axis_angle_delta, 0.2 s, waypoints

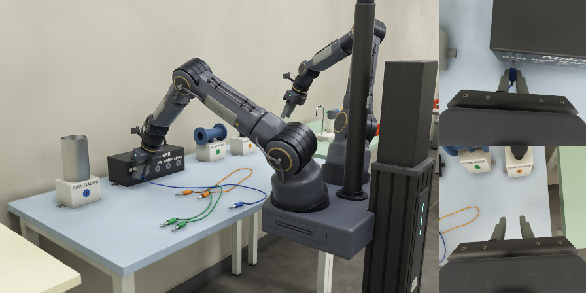R 466 -420 978, 47 0 -88, 0 -100 0, 30. L 694 201 809, 46 0 -89, 0 -100 0, 13. Base. Camera -491 1116 1259, 64 -73 -23, -75 -66 -1

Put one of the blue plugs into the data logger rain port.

right position: 0.1 0.0 0.0; rotation: 0.20 0.96 -0.21 0.7
left position: 0.9 0.0 0.0; rotation: -0.17 -0.98 -0.12 0.4; gripper: 0.0
base: 0.0 0.0 0.0
